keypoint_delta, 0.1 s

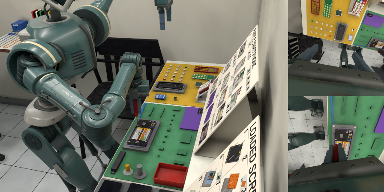R -74 664 1010, 0 100 1, 100 0 -2, 14. L 70 439 1368, 0 100 0, -29 0 -96, 110. Base. Camera 759, -3 51 86, 100 7 0

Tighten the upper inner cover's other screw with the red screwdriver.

R500496500514500499486500501 L500500500 B500500500
